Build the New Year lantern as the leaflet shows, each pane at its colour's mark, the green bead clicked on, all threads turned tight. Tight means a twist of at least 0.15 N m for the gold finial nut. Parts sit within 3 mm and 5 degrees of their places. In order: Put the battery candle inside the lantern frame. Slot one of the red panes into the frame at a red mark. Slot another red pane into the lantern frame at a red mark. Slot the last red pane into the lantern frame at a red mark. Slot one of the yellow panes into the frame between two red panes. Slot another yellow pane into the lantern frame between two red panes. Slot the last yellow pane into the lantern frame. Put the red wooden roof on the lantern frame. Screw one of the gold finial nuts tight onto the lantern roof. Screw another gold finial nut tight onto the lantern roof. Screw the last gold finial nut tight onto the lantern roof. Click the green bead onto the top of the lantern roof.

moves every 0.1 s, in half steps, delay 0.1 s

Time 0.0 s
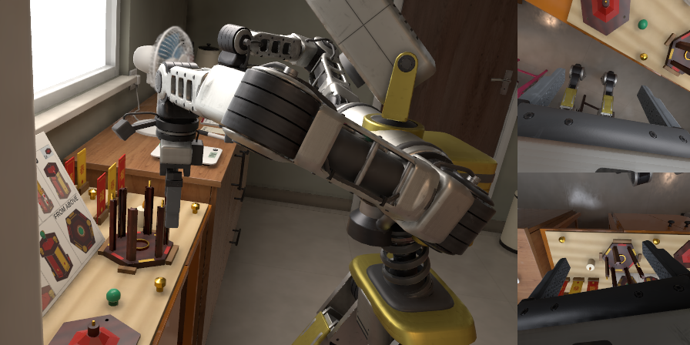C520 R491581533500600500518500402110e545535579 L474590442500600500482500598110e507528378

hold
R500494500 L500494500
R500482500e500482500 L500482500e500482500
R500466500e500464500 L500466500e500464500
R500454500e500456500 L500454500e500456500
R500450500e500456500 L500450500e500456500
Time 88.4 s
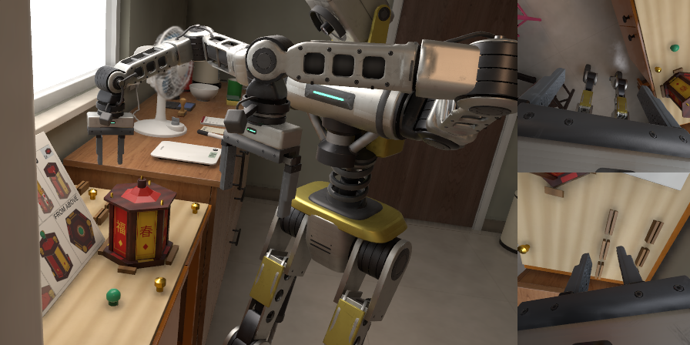C520 R413619560500600500412500453038e464539604 L507575426500600500425500567110e576515406

R446546574501434502500
R446548574501436502500
R447550572500436500500
R451554566500438500500
R468558543501456502500
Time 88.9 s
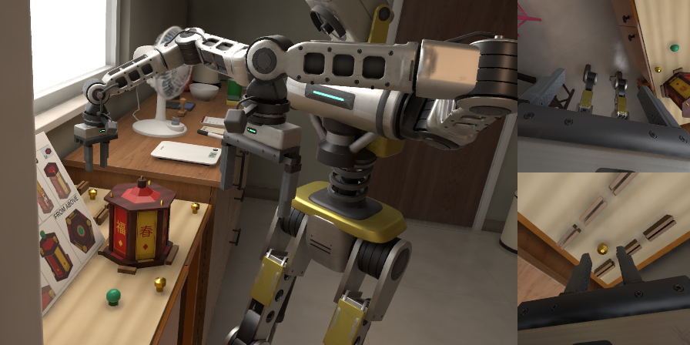C520 R399633579501600500454500411038e458542599 L507575426500600500425500567110e576515406

R485554521501476502500
R496532506
R501510502
R500500500
hold
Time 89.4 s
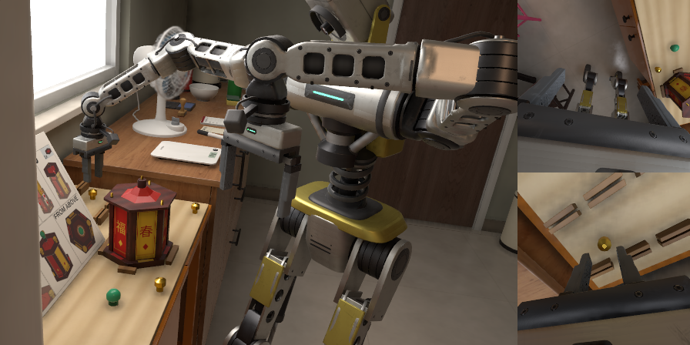C520 R397640582500600500463500407038e455545596 L507575426500600500425500567110e576514406

R499502498
R499518498
R501536497
R501548497
R500548500
R501538502
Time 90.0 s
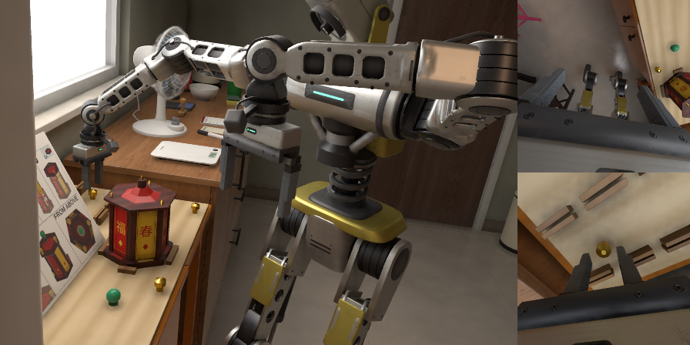C520 R397649582500600500463500407038e452549592 L507575426500600500425500567110e576515406

R501526502
R500514500
hold
hold
R500500500500500500461
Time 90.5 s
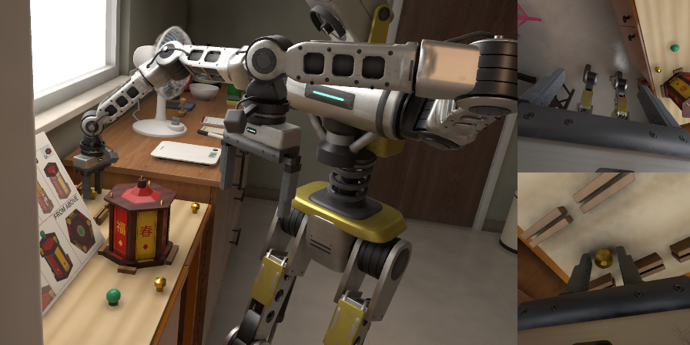C520 R397654582500600500463500407038e450550590 L507575426500600500425500567110e576515406

hold
hold
hold
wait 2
R512468488500486500500
R526436474500470500500
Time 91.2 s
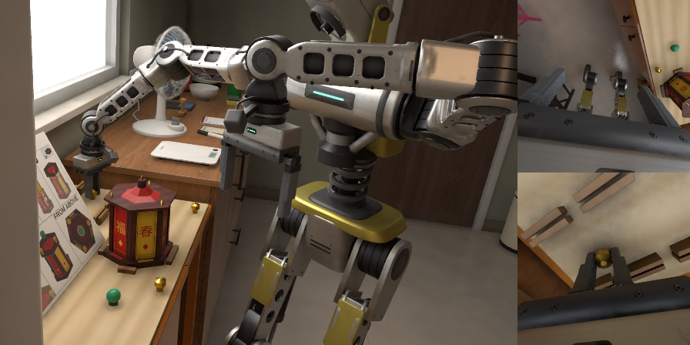C520 R398653582500600500465500406023e452549592 L507575426500600500425500567110e576515406

R540428460500460500500
R550436449499452498500e540472544
R554442443499448498500e538482539
R558444441499448498500
R560444441499448498500
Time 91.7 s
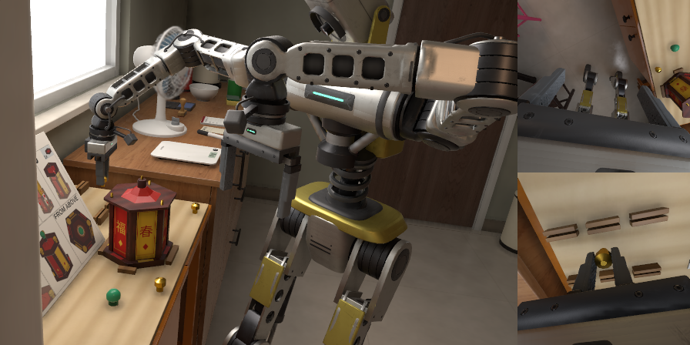C520 R410635569500600500507500400023e462541603 L507574426500600500425500567110e576514406

R560446441500448500500
R559448439500448500500
R561448438499448498500
R562448440499448498500
R560448441499448498500
